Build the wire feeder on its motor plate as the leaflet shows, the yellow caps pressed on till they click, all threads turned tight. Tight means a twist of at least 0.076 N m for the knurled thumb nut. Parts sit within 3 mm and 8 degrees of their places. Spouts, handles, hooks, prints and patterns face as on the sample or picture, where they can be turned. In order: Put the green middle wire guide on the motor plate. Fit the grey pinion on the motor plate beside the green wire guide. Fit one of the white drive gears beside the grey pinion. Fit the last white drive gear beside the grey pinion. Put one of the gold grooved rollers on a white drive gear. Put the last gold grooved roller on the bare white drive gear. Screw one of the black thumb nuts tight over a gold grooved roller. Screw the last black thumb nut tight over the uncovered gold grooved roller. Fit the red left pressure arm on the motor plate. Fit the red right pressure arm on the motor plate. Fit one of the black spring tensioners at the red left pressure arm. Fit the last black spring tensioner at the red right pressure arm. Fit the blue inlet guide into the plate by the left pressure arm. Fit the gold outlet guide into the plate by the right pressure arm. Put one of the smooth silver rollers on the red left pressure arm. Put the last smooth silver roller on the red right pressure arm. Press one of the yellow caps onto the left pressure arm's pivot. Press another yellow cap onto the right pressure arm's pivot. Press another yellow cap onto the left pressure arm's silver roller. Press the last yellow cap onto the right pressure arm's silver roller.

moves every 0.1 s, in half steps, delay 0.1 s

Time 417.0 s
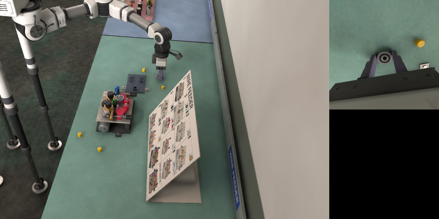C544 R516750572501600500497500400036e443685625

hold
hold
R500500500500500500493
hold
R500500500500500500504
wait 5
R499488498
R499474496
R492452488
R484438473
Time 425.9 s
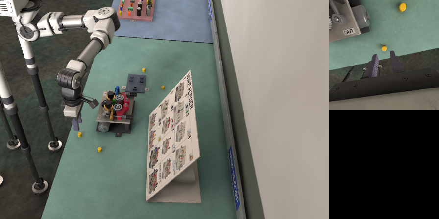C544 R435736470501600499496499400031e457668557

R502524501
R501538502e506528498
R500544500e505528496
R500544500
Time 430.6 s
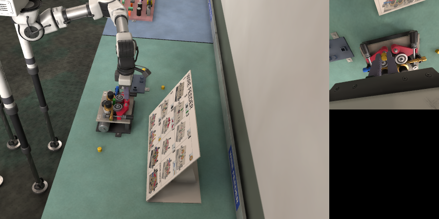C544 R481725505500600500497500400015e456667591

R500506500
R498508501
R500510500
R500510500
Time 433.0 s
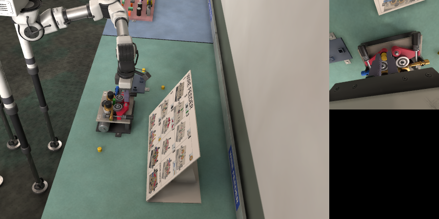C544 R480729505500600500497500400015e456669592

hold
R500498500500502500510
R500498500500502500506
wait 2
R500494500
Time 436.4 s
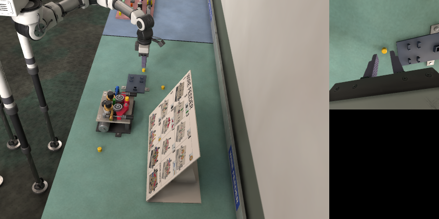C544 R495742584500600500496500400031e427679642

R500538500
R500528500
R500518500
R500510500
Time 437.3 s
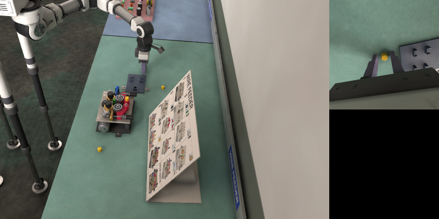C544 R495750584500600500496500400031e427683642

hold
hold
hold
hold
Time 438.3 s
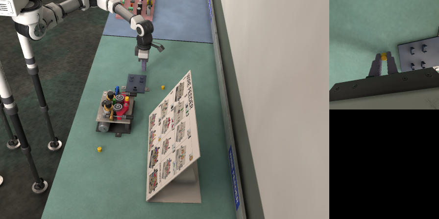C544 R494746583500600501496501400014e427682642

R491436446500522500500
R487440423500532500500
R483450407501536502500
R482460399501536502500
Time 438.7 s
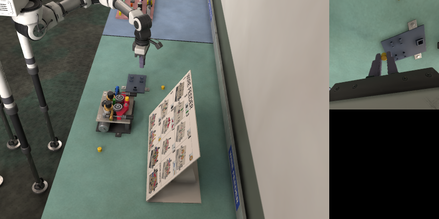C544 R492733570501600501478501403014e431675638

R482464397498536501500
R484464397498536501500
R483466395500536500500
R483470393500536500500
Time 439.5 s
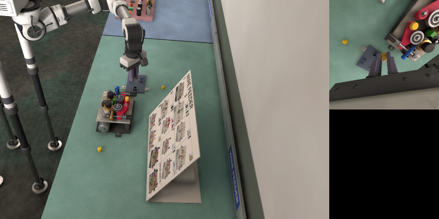C544 R485721526500600500431500428014e450669611

R483498393500536500500
R482500399500532500500
R485508417500526500500
R489518437498518499500
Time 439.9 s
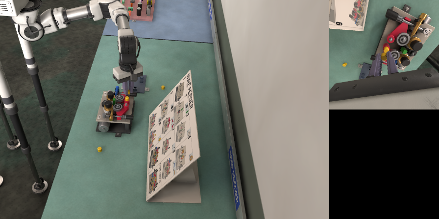C544 R481721502500600501414500449014e457669588

R494524462498510499500
R498522484
R499514496
hold
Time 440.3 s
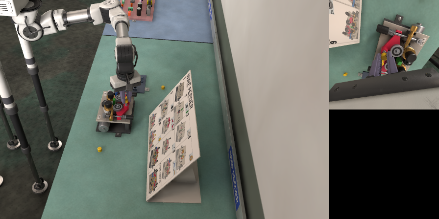C544 R480725497500600500412500453014e458671584

R500502500
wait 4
R501500502498500499500
R499502502
R499504502
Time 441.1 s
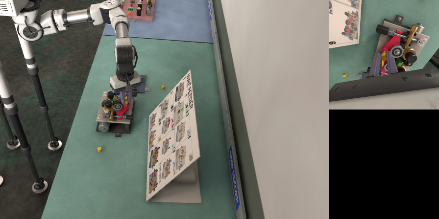C544 R480726497501600500412500453014e458671584

R501506502
R502508499
R502510499
R500512500
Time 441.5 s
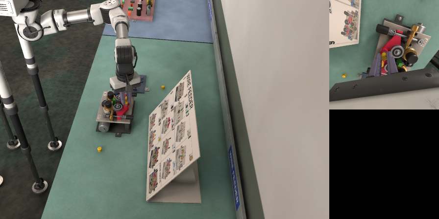C544 R480727497501600499412500452014e458672585

R500512500
R500512500
R500510500
R500514500
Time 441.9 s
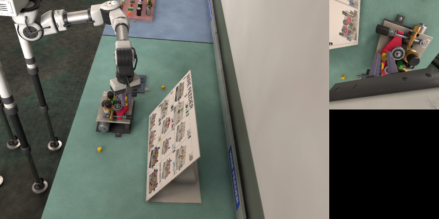C544 R480729497501600499412500452014e458673585

R501518502
R501522502
R501526502
R501532502
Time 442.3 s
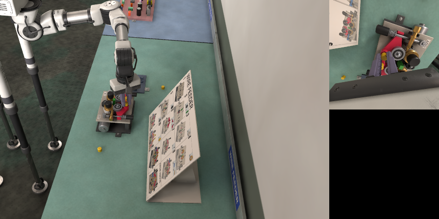C544 R480729497502600499412501453014e458673585

R501536502
R501540502
R502504499
hold
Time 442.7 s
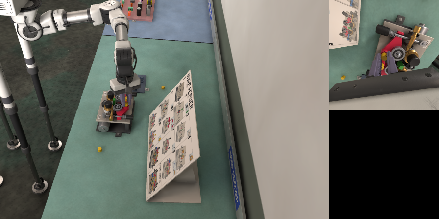C544 R480729497501600499412501452014e458673585

R500504500500500500500
hold
hold
hold
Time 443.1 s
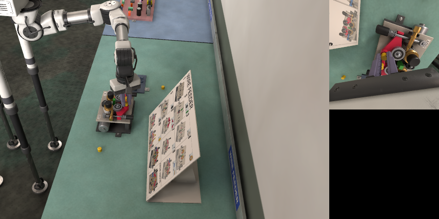C544 R480729497501600499412501453014e458673585

R501502502
R501500502
R501498502
hold
hold
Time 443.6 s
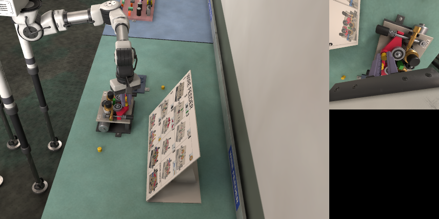C544 R480729497501600499412500453014e458673585

R501498502500500500510
R501498502502500499506
hold
hold
R500494500
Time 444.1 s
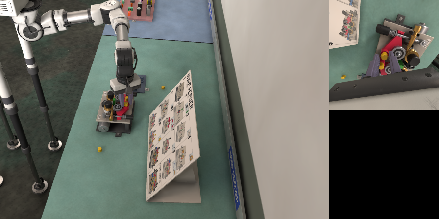C544 R480729497501600499412501452022e458673585

R500484500
R496474495499500498500
R492466488
R484470471500496500500
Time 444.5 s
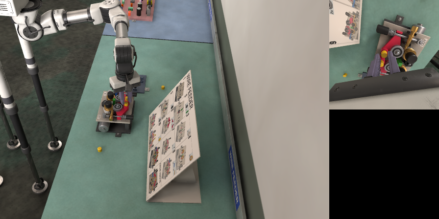C544 R480725496502600499412502452020e458671584

R473478449500492500500
R463488425500490500510
R455496411500486500500
R451504406498484501500
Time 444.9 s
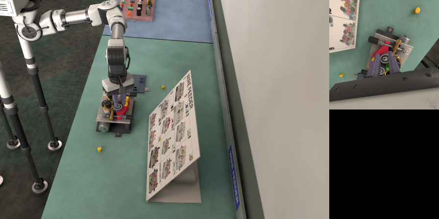C544 R472721482502600500416502446020e458668571

R451506404498484501500
R453518405500484500500
R455536411500486500500
R461552428498486501500
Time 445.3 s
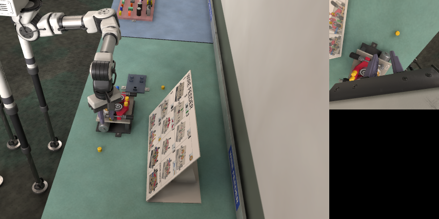C544 R463723464502600500422501437030e457668556

R472560445498488501500
R482552464499492498500
R487538477499496498500
R494520487
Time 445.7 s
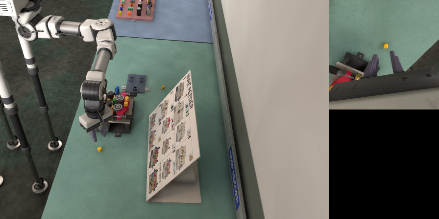C544 R458735453502600500427501432030e454673544

hold
hold
hold
R500512500
R502524499
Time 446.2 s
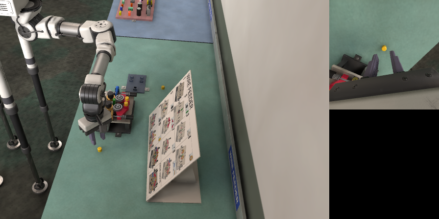C544 R457737452502600499427501432030e454675543

R502538499499500502500
R502544499
R502544501500500500500
R500538500
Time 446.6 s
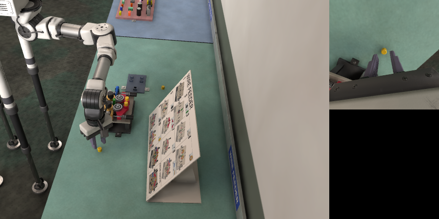C544 R458744452501600499427500432030e455679543

R500526500
R500518500
hold
hold
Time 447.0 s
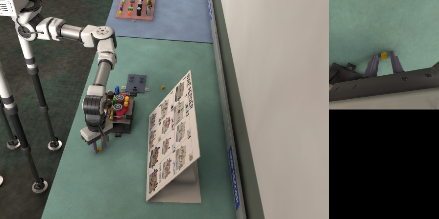C544 R458750452501600499427500432030e455682542

R500500500
hold
R500500500500500500470
hold
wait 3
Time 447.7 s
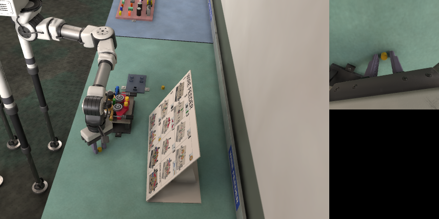C544 R458750452502600499427500432022e455682542

hold
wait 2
R500490500
R500478500
R501458504500498500500
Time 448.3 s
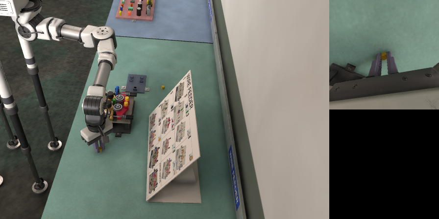C544 R458749452502600499427500432015e455681542

R502440508500496500500
R505420517500492500500
R506412528500490500500
R510416543500490500500
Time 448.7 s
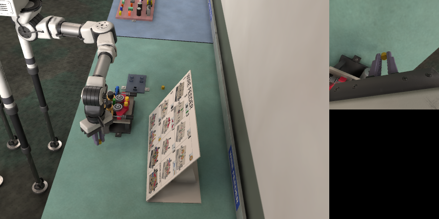C544 R459735455502600499430500429015e455672547

R515430554500490500500e508470552
R520450571501490502500
R522468585501490502500
R524484595500490500500
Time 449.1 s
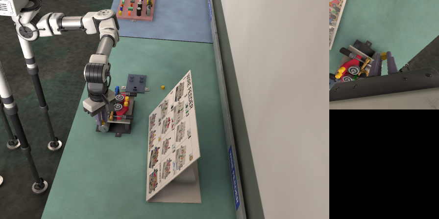C544 R462721468502600499435500424015e457667561

R525494597500490500500
R525498599502490501500
R525500599502490501500
R524500595500490500500
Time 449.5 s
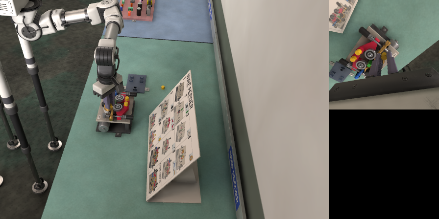C544 R466720486502600499440500420015e457666576

R523502589500490500500
R518510574501492502500
R515518554501494502500
R508524529
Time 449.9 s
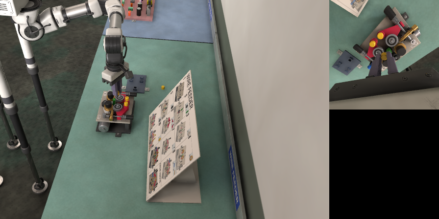C544 R471721506501600498447499415015e454666596

R504522513
R501514504
hold
hold
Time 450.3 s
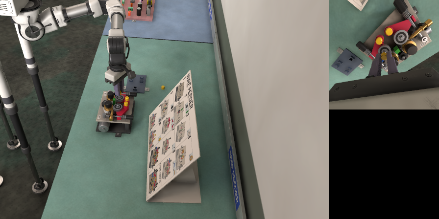C544 R472725509501600499447500415015e454668598

hold
R499500498
R499500496502500499500
R499502496
R499504498
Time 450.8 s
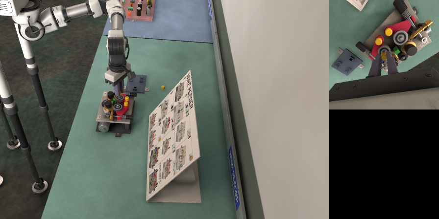C544 R472725508502600500447500415015e455667597

R500506500
R500508500
R500510500
R500510500
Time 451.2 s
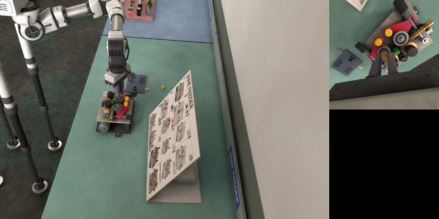C544 R472726508502600500447500415015e455668597

R500508500
R500508500
R501508502
R501508502
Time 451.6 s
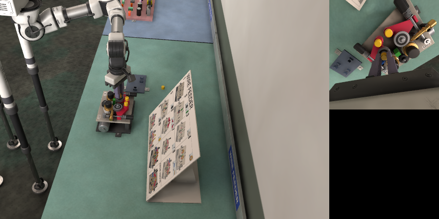C544 R472728508501600500447500415015e455669597

R502510499
R502514499
R502516499
R501520502
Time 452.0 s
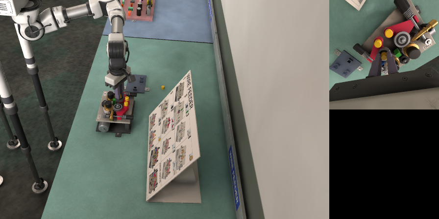C544 R472729508502600499447500415015e455669597

R501526502
R502530501
R502534501
R502540501
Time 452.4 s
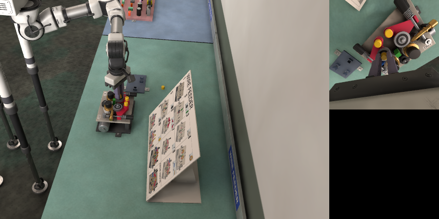C544 R472729508502600499447500415015e455669597

R502504499
hold
R502504499500500500500
hold
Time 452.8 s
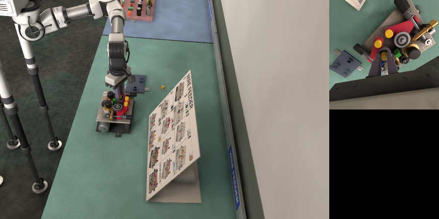C544 R472729508501600500447500415015e455669597

hold
hold
R501502502
R501500502
hold
R500498500
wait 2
R500500500
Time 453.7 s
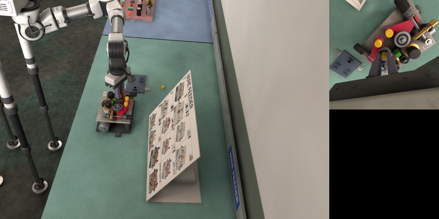C544 R472729508502600499447500415015e455669597

R500500500500500500510
R500500500500500500506
hold
hold
hold
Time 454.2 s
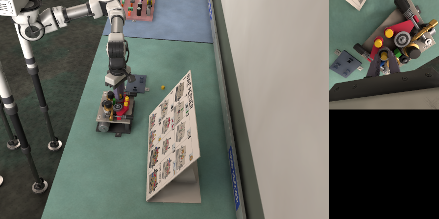C544 R472729508502600499447500415021e455669597

hold
R500498500
R500490500
R501480502
R506472507
R517468516
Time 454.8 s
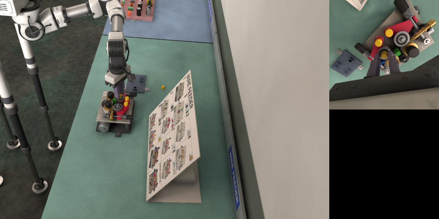C544 R472726508502600499447501415021e455668597

R536474532
R553484548500500500510
R567494560
R575500568
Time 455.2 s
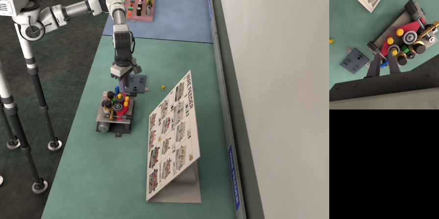C544 R481721516502600499447500415021e452666603

R578506572
R577510570
R577520568
R575530568
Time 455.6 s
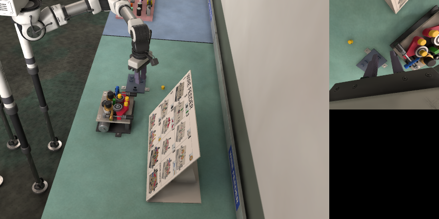C544 R495722529502600499447500415031e451668608

R573542567
R569546562
R561544554
R550538544
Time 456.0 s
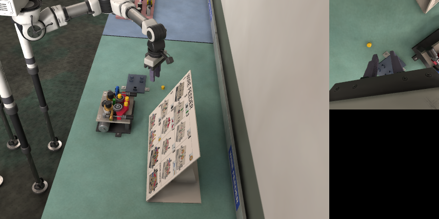C544 R512731545502600499447500415031e450675612

R534528532
R522516521
hold
R502502501
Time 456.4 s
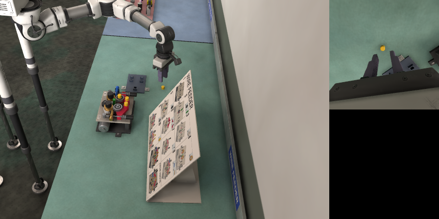C544 R519736551502600499447500415031e451677612

hold
hold
R500510500
R500524500
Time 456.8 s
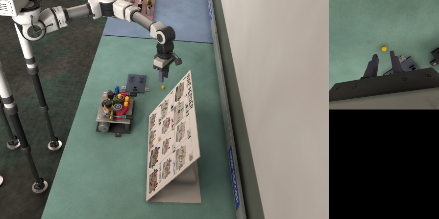C544 R519737551502600499447500415031e451678612

R500538500501500502500
R502544501
R502544501
R500538500
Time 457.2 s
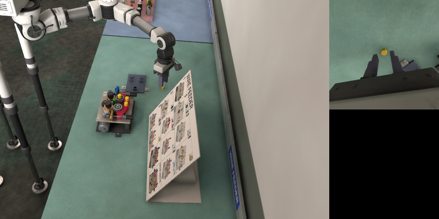C544 R519745551501600499447500415031e451681611

R500526500
R500518500
hold
R500504500
